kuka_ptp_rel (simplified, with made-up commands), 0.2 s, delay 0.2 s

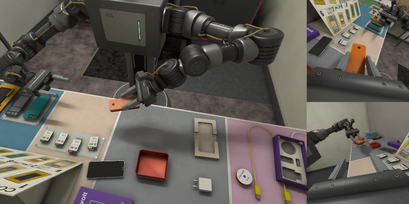R joints 43 50 -33 110 -42 35 -116, 495 -149 126, 3 100 0, 100 -3 0, 72. L joints 112 55 -106 127 -29 3 -78, 505 130 139, 33 -75 -57, -92 -40 0, 47. Torso joints 552. Base. Camera 864 323 670, -58 -14 -80, -24 97 1

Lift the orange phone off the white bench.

R: PTP_REL {A1 0.67, A2 -2.02, A3 -0.78, A4 0.76, A5 0.10, A6 -2.62, A7 0.54}
L: PTP_REL {A1 -0.20, A2 -7.87, A3 0.41, A4 -5.64, A5 1.46, A6 5.48, A7 -2.03}
L: GRIP(37.1)
SET_torso({t1 -0.9})
